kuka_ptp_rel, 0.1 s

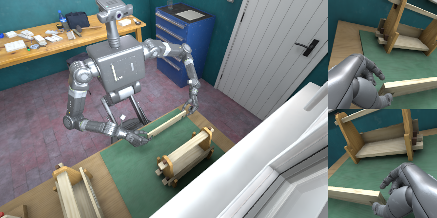R joints 3 30 -20 121 50 -47 47, 398 -59 57, -2 83 -56, 100 2 0, 19, tips 15 23 124, 15 70 126, 7 44 74, -10 40 66, -22 39 59. L joints -10 70 -14 112 117 -21 4, 390 249 56, 2 -83 -56, -100 -2 0, 18, tips 15 -24 124, 15 -70 126, 6 -43 74, -10 -40 66, -21 -39 59. Torso joints 285. Base. Camera 853 -284 880, -52 39 -75, 59 81 1

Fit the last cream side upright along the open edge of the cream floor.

R: GRIP(12.3)
R: SET_thumb({thumb_x 0.1, thumb_y 1.9, thumb_z 0.5})
R: SET_index({index_x 0.1, index_y -2.8, index_z 0.0})
L: GRIP(12.1)
L: SET_thumb({thumb_x 0.0, thumb_y -2.0, thumb_z 0.0})
L: SET_index({index_x 0.0, index_y 2.4, index_z 0.0})
